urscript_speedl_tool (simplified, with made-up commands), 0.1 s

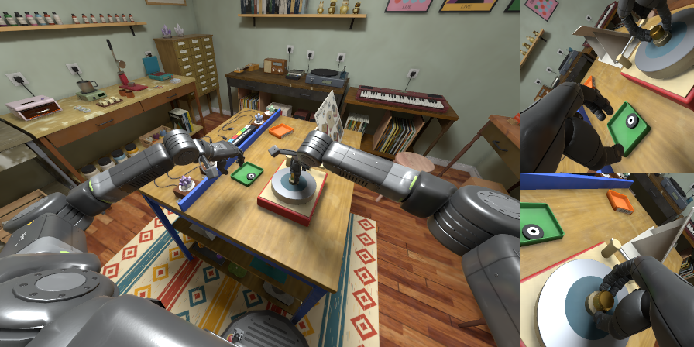R 130 446 467, 0 100 0, 8 1 100, 28, tips 14 26 124, 24 69 125, 6 70 125, -9 41 58, -22 40 53. L -101 414 483, 6 95 31, -75 25 -61, 44, tips 15 -17 124, 24 -77 125, 6 -76 125, -10 -40 66, -21 -39 60. Base. Camera 577, 0 68 73, 100 0 0

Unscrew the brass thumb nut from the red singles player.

right: speedl(in_tool([0.009, -0.001, -0.004, 0.00, 0.01, 2.05]), a=5)
right: rq_move(180)
right: set_thumb([0.000, 0.000, 0.000])
right: set_index([0.000, 0.000, 0.000])
right: set_middle([0.000, 0.000, 0.000])
right: set_ring([0.000, 0.000, 0.000])
right: set_little([-0.008, 0.000, 0.010])
left: speedl(in_tool([0.000, 0.000, 0.000, 0.00, 0.00, 0.00]), a=5)
left: rq_move(137)
left: set_thumb([0.000, 0.000, 0.000])
left: set_index([0.000, 0.000, 0.000])
left: set_middle([0.000, 0.000, 0.000])
left: set_ring([0.000, 0.000, 0.000])
left: set_little([0.000, 0.000, 0.000])
set_base([0.000, 0.000, 0.00])
